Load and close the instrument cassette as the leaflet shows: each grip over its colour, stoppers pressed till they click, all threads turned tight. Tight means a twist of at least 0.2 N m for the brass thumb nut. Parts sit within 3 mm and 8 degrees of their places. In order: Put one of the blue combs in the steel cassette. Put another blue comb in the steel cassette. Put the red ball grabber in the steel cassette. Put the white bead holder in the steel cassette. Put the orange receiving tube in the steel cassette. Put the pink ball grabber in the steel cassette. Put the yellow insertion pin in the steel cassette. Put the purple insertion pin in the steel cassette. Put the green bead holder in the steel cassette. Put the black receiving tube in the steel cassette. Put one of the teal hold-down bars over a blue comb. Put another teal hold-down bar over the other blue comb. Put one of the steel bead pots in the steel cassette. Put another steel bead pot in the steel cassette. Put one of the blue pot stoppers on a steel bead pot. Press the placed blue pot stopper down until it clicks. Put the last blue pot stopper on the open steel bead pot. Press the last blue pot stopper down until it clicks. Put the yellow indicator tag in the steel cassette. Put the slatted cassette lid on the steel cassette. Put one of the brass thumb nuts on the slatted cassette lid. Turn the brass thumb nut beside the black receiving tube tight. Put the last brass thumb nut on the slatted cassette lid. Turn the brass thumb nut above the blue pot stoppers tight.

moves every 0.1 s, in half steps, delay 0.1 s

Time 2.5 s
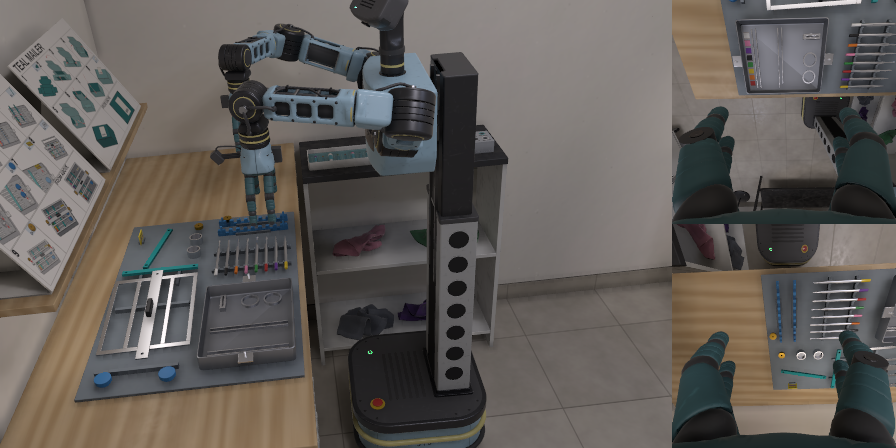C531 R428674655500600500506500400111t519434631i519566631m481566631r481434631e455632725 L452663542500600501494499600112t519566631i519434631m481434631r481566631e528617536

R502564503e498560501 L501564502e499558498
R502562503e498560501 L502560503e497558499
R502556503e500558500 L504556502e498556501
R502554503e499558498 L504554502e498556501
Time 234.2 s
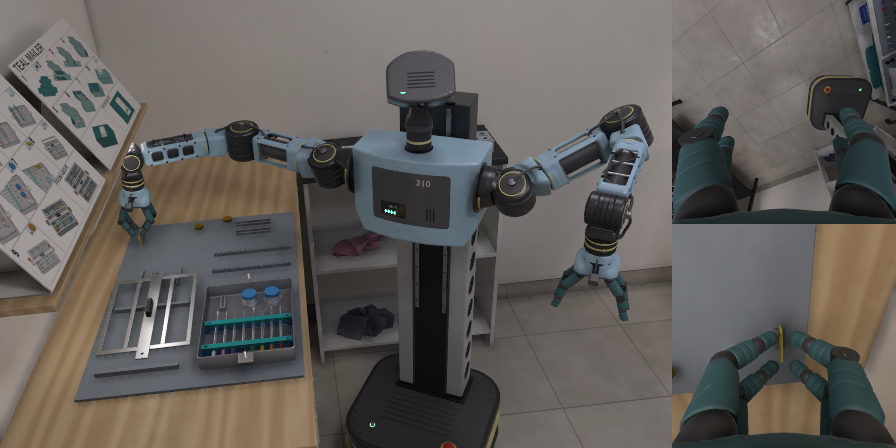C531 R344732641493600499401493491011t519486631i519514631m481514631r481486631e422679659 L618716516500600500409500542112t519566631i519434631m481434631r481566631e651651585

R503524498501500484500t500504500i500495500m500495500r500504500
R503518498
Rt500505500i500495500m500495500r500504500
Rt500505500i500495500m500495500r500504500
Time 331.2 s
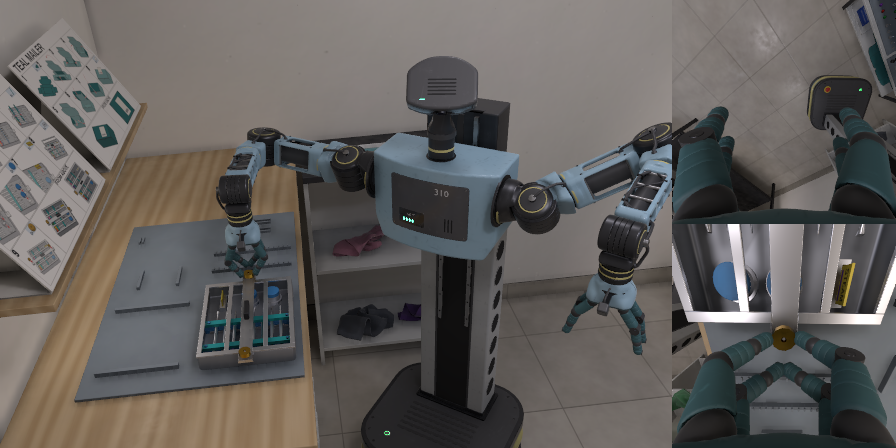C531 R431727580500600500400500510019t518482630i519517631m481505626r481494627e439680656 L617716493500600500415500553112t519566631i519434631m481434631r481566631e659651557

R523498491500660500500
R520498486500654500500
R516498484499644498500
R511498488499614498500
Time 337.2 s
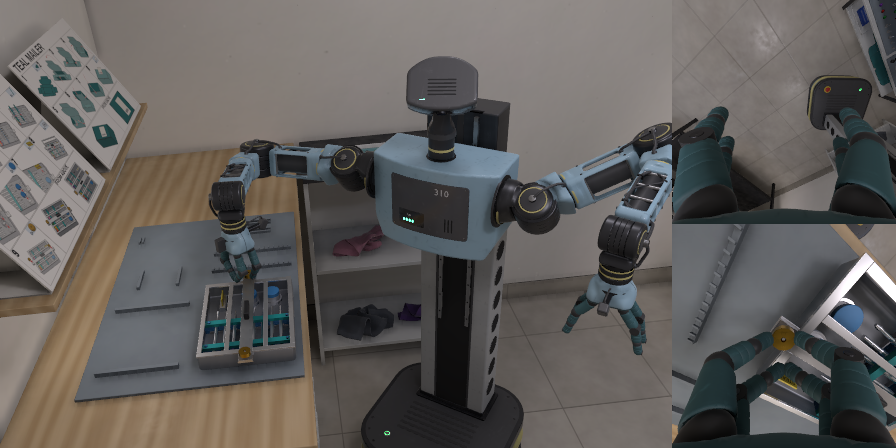C531 R427727573500600500549500413018t518483630i519517631m481506627r481494626e435684649 L617716493500600500415500553112t519566631i519434631m481434631r481566631e659651557

R498498526500658500500
R504498527500658500500
R508498526500658500500
R513498522502658499500
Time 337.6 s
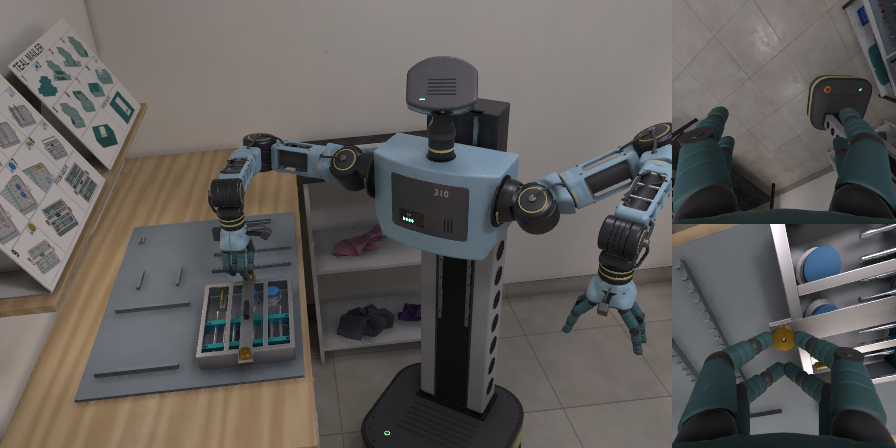C531 R426727577500600500475500403018t518483630i519517631m481506627r481494626e436682652 L617716493500600500415500553112t519566631i519434631m481434631r481566631e659651557

R516498520502660499500
R521498517500660500500
R524498513500658500500
R526498506500658500500
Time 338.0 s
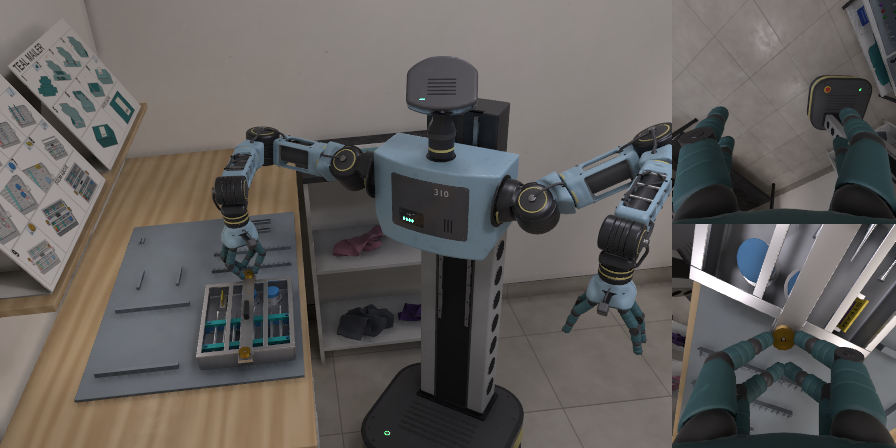C531 R429727580500600500406500467018t518483630i519517631m481506627r481494626e438678656 L617716493500600500415500553112t519566631i519434631m481434631r481566631e659651557

R526498502500658500500
R524498496500658500500
R523498491500658500500
R520498486500654500500
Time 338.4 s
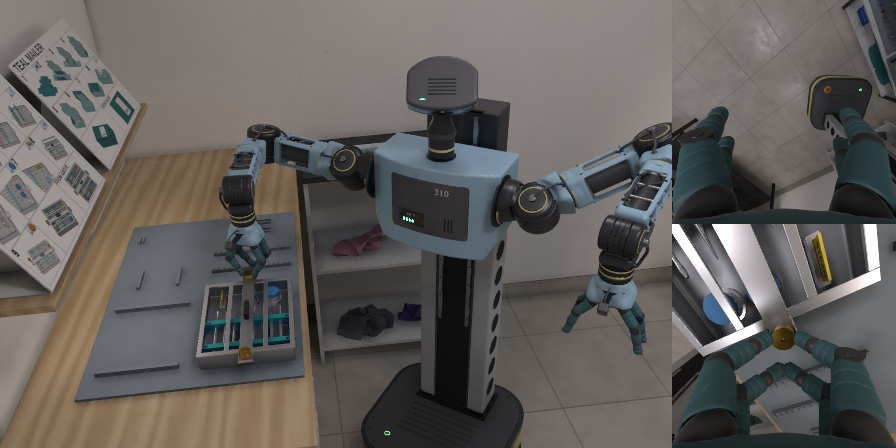C531 R433727580500600500414500550018t518483630i519517631m481506627r481494626e438678655 L617716494500600500415500553112t519566631i519434631m481434631r481566631e659651557

R516498484500644500500
R511498488500616500500
R506498491498572501500
R502498496498536501500
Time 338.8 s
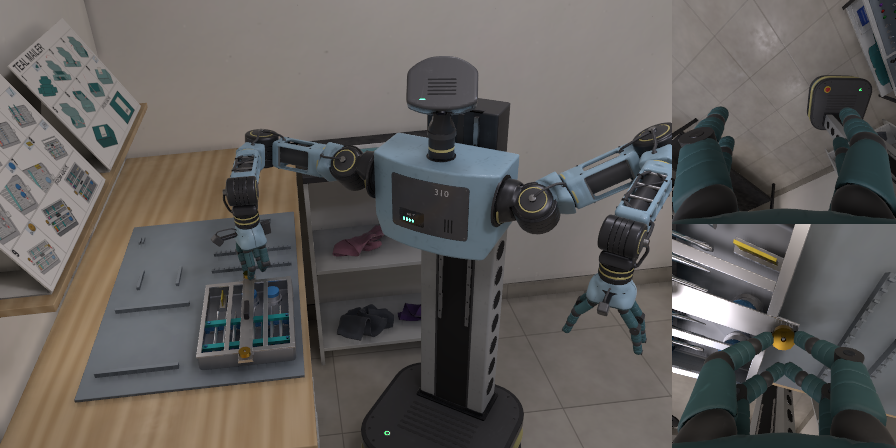C531 R435727578500600500461500592018t518483630i519517631m481506627r481494626e437680654 L617716493500600500415500553112t519566631i519434631m481434631r481566631e659651557

hold
R501498502
hold
hold
R499498503500490500500t500511496i501481492m500492496r500508496
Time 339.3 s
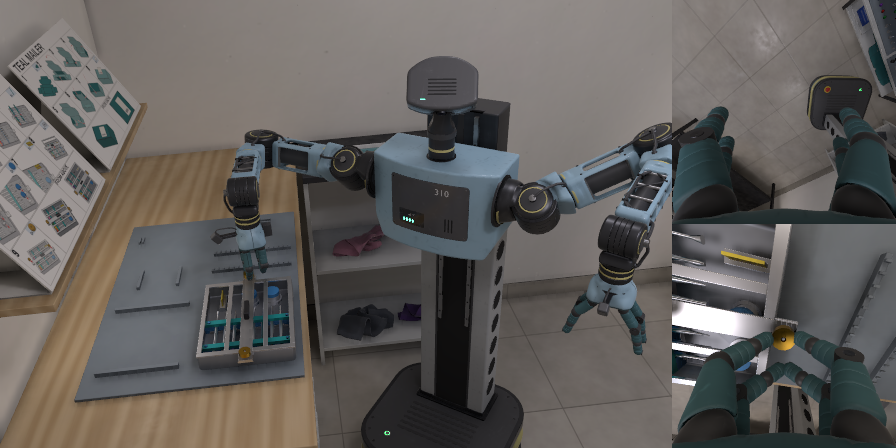C531 R435727577500600500470500595018t518483630i519517631m481506627r481494626e437680653 L617716493500600500415500553112t519566631i519434631m481434631r481566631e659651557

R499498506500474500500t500504499i500493498m500497499r500503499
R495496511500432500500t500499500i500501500m500501500r500499500
R491496516500390500500t500497500i500503500m500503500r500497500
R487496516500360500500t500496500i500504500m500504500r500496500
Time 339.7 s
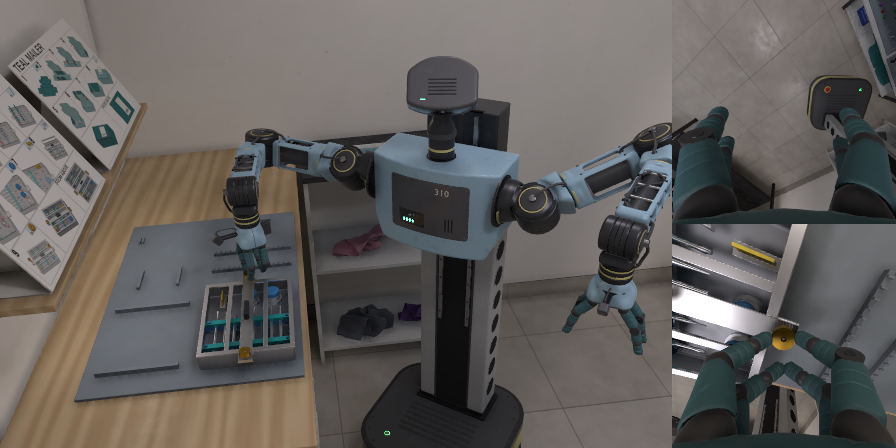C531 R435727578500600500451500587021t518481631i519519631m481507627r481493627e437680654 L617716493500600500415500553112t519566631i519434631m481434631r481566631e659651557

R483496514500346500500
R479496512500340500500t500498500
R477496506499338498500t501500500i500501500m500508502r500492502
R477498502499336498500t500500501i500501500m500510503r500490503
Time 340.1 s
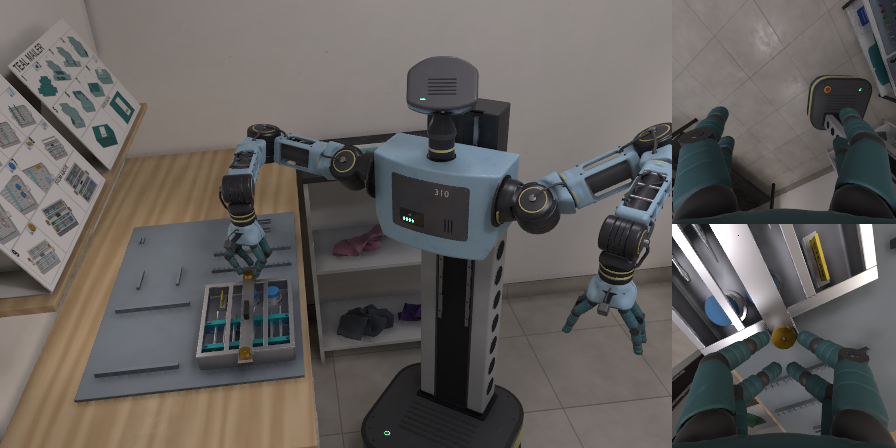C531 R431726580500600500401500511028t519477631i519522631m481512627r481489627e439677656 L617716493500600500415499553112t519566631i519434631m481434631r481566631e659651557

R478498496500336500500i500501500m500510503r500490503
R479500490498338501500m500507502r500493502
R483500485498338501500
R486500483500338500500m500503501r500497501
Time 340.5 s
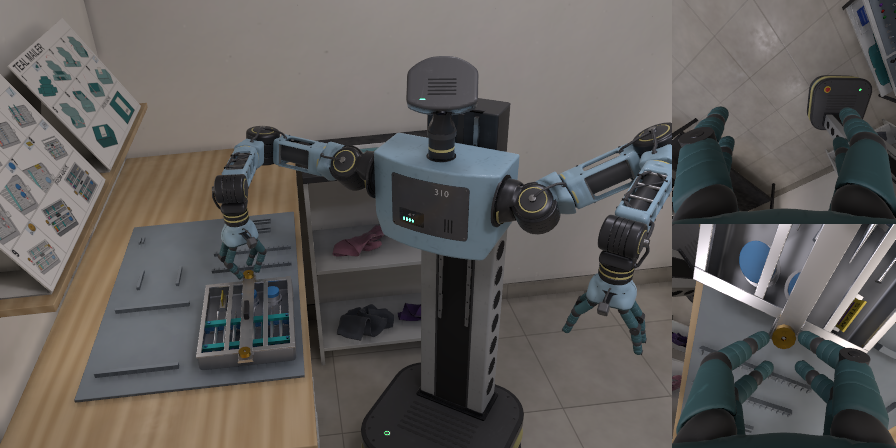C531 R428726579501600500421500438029t518477632i519523631m481521630r481479630e438678655 L617716493500600500415499553112t519566631i519434631m481434631r481566631e659651557

R491500480500338500500
R497500478500338500500
R501500477500338500500
R507500478498338501500
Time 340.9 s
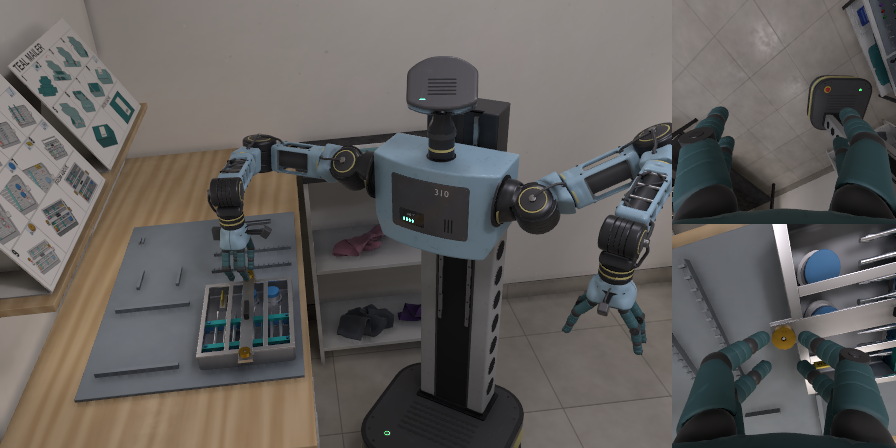C531 R427726576501600500499500400029t518477632i519523631m481523631r481477631e436682651 L617716493500600500415500553112t519566631i519434631m481434631r481566631e659651557

R512498479498338501500
R516498484498338501500
R520498486500336500500
R523498491500336500500
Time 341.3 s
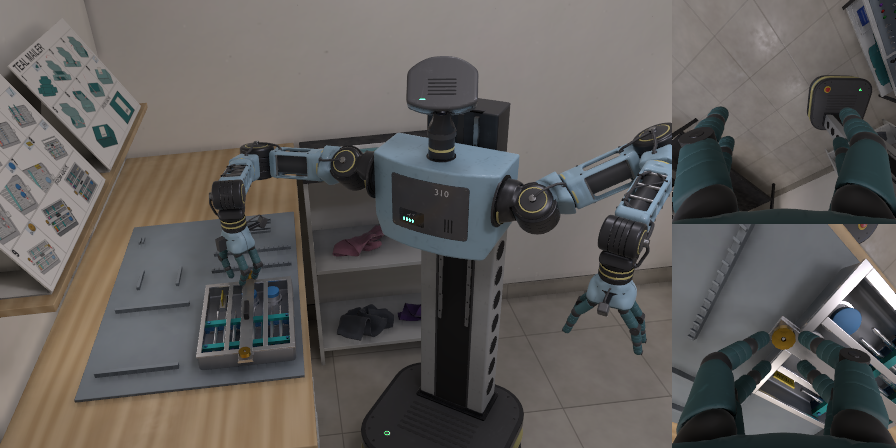C531 R428726572500600500577500436029t518477632i519523631m481523631r481477631e434686647 L617716493500600500415500553112t519566631i519434631m481434631r481566631e659651557

R524500496500338500500
R526500502500338500500
R525500507500338500500
R522500511500338500500
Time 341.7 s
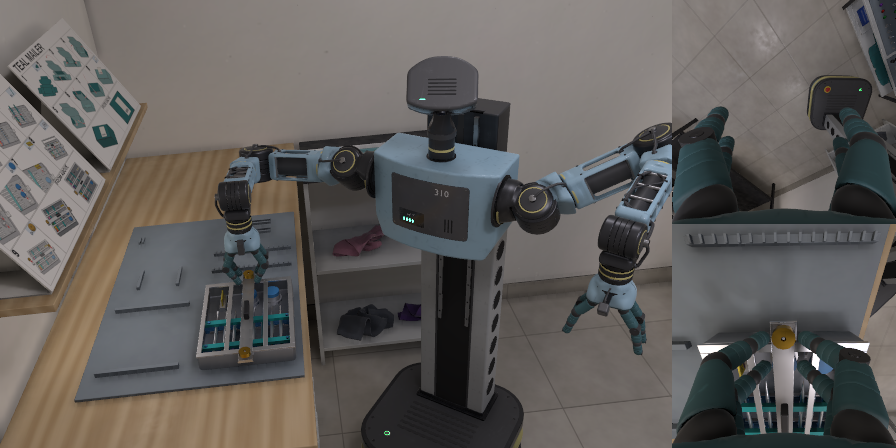C531 R432726571500600500598500520029t518477632i519523631m481523631r481477631e434688646 L617716493500600500415500553112t519566631i519434631m481434631r481566631e659651557

R520500515500340500500
R515502519500348500500
R511502519499364498500t500506499i500495500m500495500r500505500
R507502517499400498500
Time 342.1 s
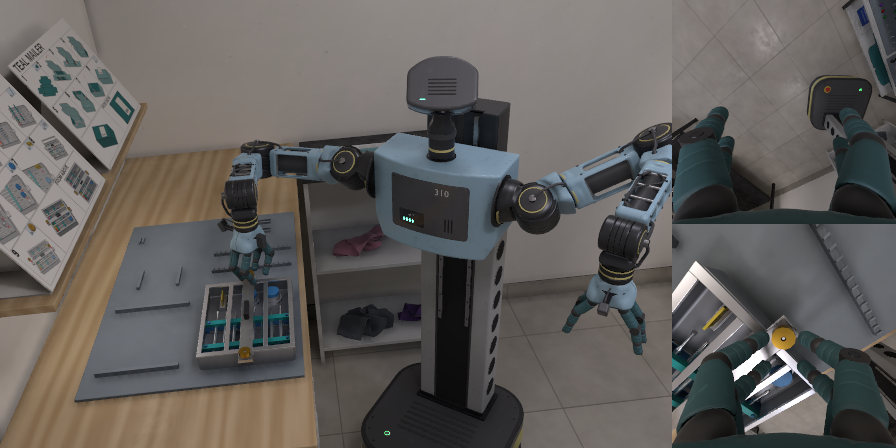C531 R435727574500600500548500587029t518478632i519523631m481523631r481477631e435686648 L617716493500600500415500553112t519566631i519434631m481434631r481566631e659651557

R505500511499440498500t500506500i500495500m500495500
R502498506500472500500t501500500i500495500m500495500r500505500
Rt500506498i500491497m500492498r500508498
R501500502500496500500t500512495i500482493m500485494r500516494
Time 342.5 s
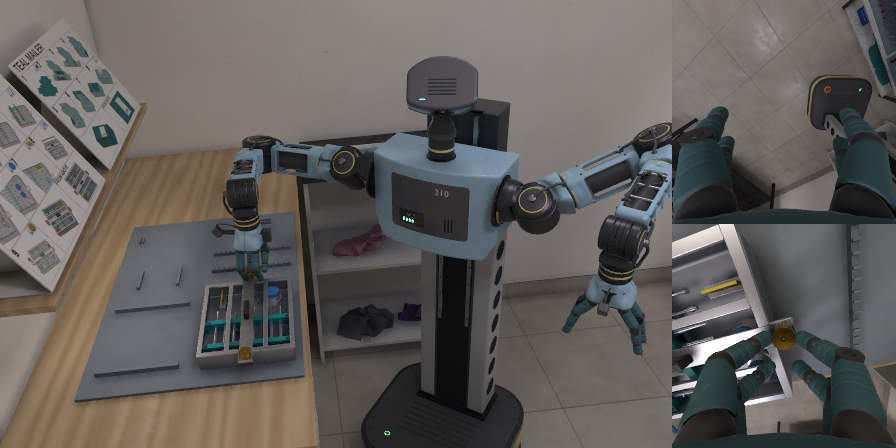C531 R435727575500600500515500599021t519481631i519518632m481515631r481485631e436683651 L617716493500600500415500553112t519566631i519434631m481434631r481566631e659651557

R501500502t499517493i500476489m500480490r500520490
hold
Rt500517493i500475488m500488494r500512494
R502498499498516501500t500524489i500466481m500480488r500520488
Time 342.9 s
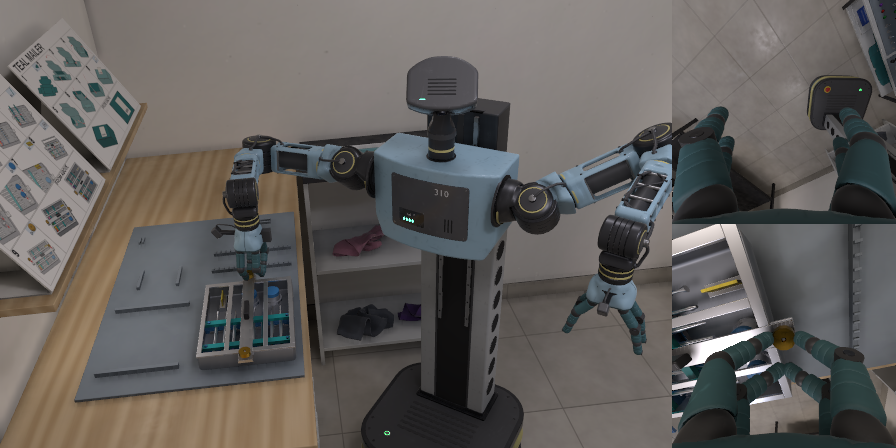C531 R435727575500600500514500599018t518483630i519517631m481506627r481495626e436683651 L617716493500600500415500553112t519566631i519434631m481434631r481566631e659651557

R499498496498542501500t500525488i500464479m500478486r500522486
R498498490500578500500t500525488m500478486
R494498487500612500500i500464478
R490498485500636500500e489516481
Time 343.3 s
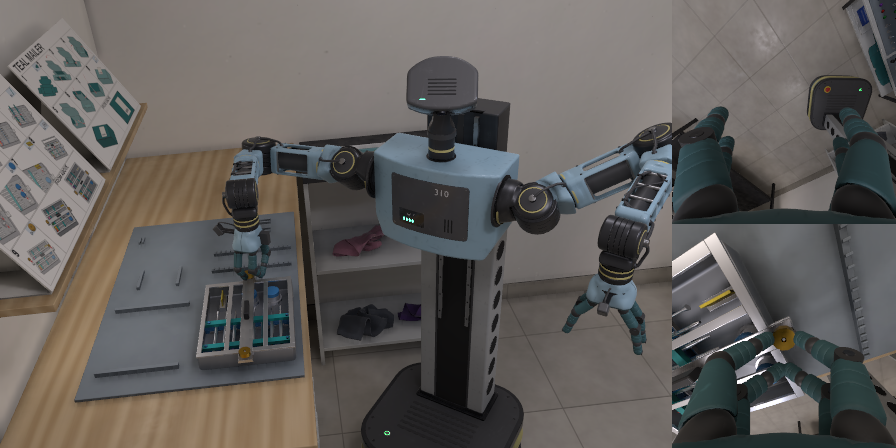C531 R435727574500600500547500589017t518483630i519517631m481505626r481495626e435685649 L617716493500600500415500553112t519566631i519434631m481434631r481566631e659651557

R485498486500650500500e493512483
R482498491501654502500e494508485
R479498495501656502500
R479498498501656502500
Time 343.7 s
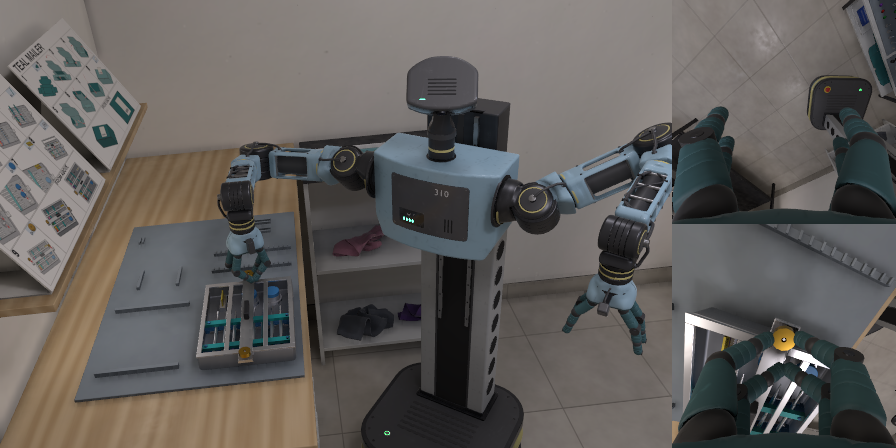C531 R432727571500600500597500526017t518483630i519517631m481505626r481495626e434687646 L617716493500600500415500553112t519566631i519434631m481434631r481566631e659651557

R478498503500656500500
R480498509500656500500
R480498514500656500500
R485498517500656500500
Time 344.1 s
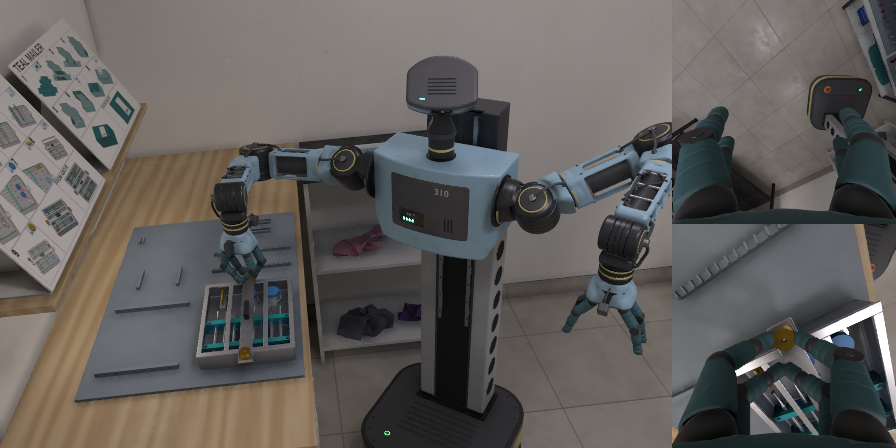C531 R428727572501600500583500444017t518484630i519517631m481505626r481495626e434686647 L617716493500600500415500553112t519566631i519434631m481434631r481566631e659651557

R488498521500656500500
R492498523500656500500
R497498524501656502500
R503498525500656500500
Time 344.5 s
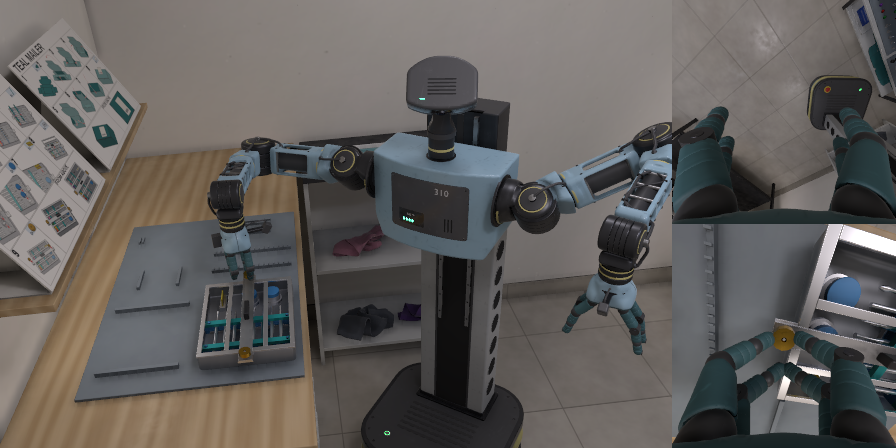C531 R426727575501600500522500403017t518484630i519517631m481505626r481495626e435684649 L617716493500600500415500553112t519566631i519434631m481434631r481566631e659651557

R507498524502656499500
R510498522502656499500
R515498521502656499500
R519498516500652500500
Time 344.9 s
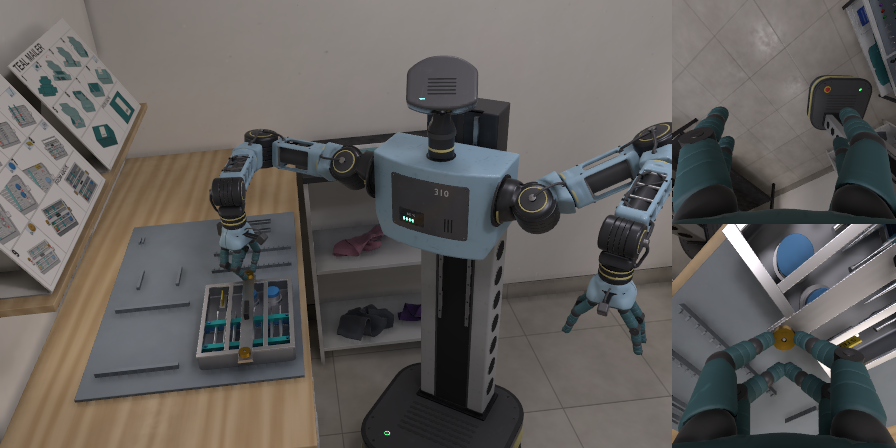C531 R427727578501600500441500419017t518484630i519517631m481505626r481495626e437680653 L617716493500600500415500553112t519566631i519434631m481434631r481566631e659651557

R519498514500642500500e509488516
R516498509500614500500
R511498505500572500500
hold
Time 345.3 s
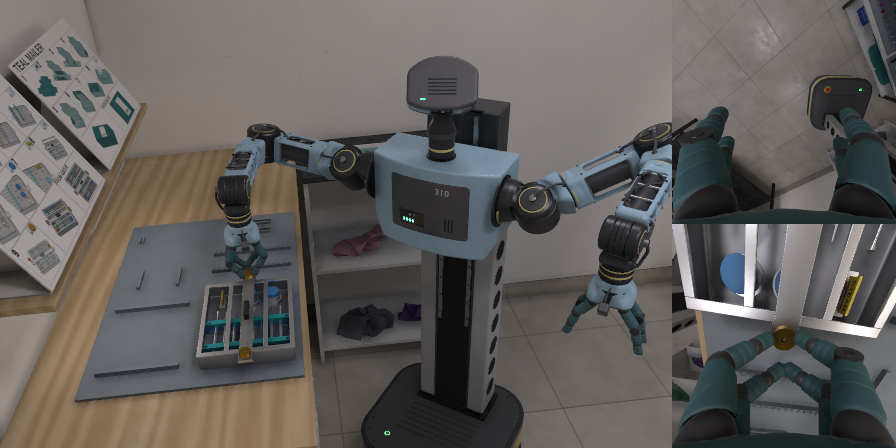C531 R430727580500600500401500483017t518484630i519517631m481505626r481495626e439677656 L617716493500600500415500553112t519566631i519434631m481434631r481566631e659651557

hold
hold
hold
R504498502500524500500
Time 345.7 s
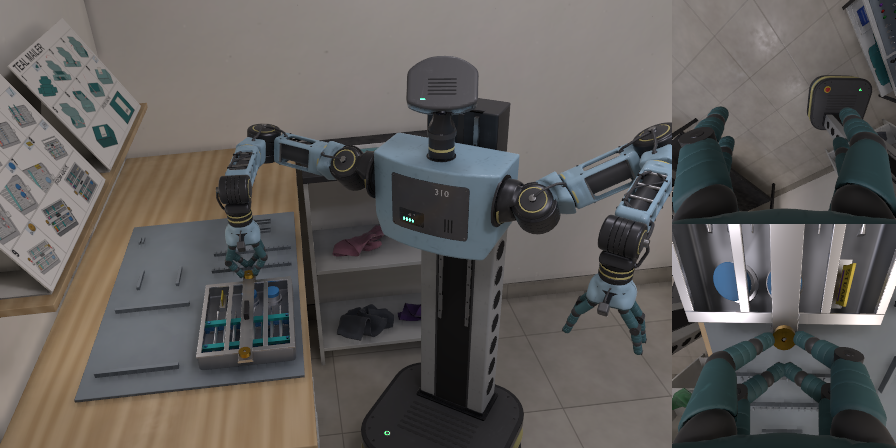C531 R430727580500600500401500488017t518484630i519517631m481505626r481495626e439677656 L617716493500600500415500553112t519566631i519434631m481434631r481566631e659651557

R507498503500544500500
R507498503500544500500
hold
hold
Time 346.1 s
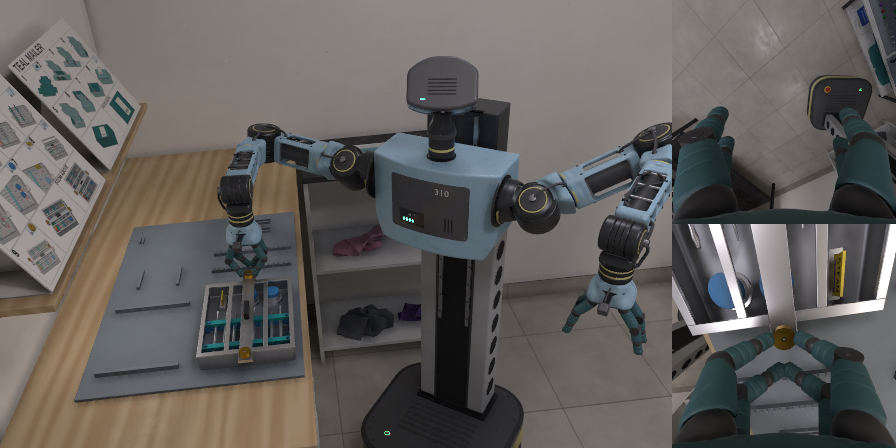C531 R431727580500600500400500506017t517484630i519517631m481505626r481495626e439677656 L617716493500600500415500553112t519566631i519434631m481434631r481566631e659651557

R501498502
Ri499463477
hold
R503498501499514498500
R507498500499536498500
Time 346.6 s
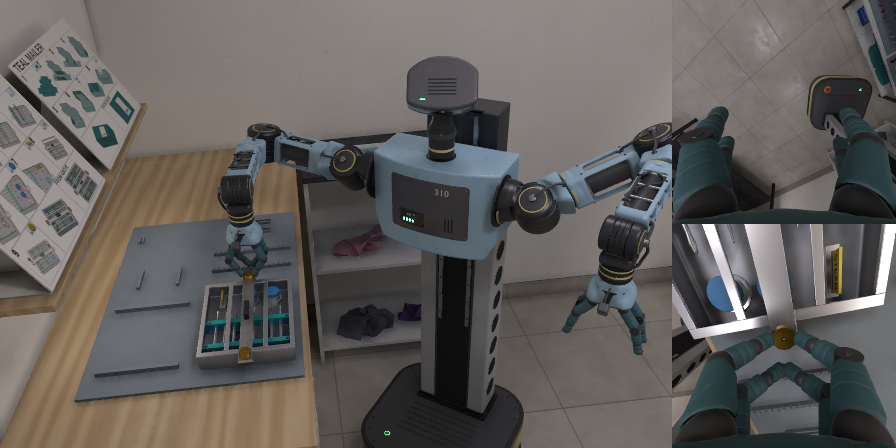C531 R431727580500600500400500509017t517484630i519517631m481505626r481495626e439677656 L617716493500600500415500553112t519566631i519434631m481434631r481566631e659651557

R507498500500546500500
R506498501500536500500
Ri499463477
Ri499463477
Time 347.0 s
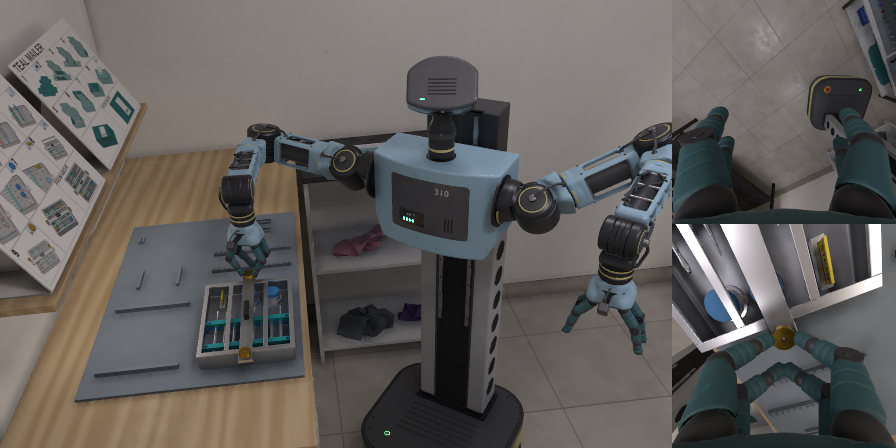C531 R432727580500600500404500528017t517483630i519517631m481505626r481495626e439677656 L617716493500600500415500553112t519566631i519434631m481434631r481566631e659651557

Ri498463477
R501498502i498463477
Rt501519492i499471485m500483490r500517490
Rt501507498i499489496m500494497r500506497
Rt500499500i500501500m500501500r500499500
Rt500497500i500503500m500503500r500497500
Rt500495500i500505500m500505500r500495500
